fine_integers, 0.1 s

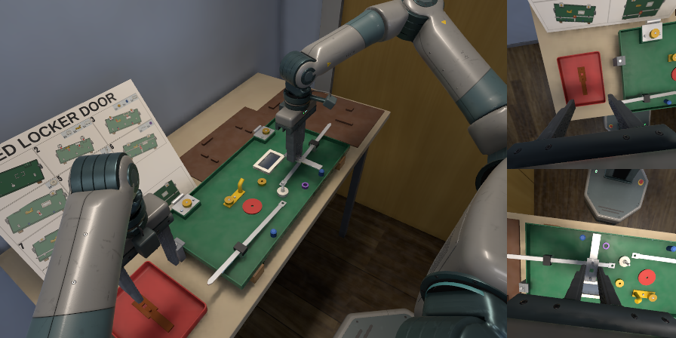R 558 -102 73, 0 -1 -100, -6 100 -1, 27. L 525 399 128, 0 0 -100, 9 -100 0, 80. Camera 166 491 686, 50 -53 -69, -76 -65 -5
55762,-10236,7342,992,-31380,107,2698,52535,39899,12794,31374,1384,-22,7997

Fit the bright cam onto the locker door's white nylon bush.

53646,-3395,7358,1197,-31345,27,19,52523,39883,12754,31383,1374,-43,7997
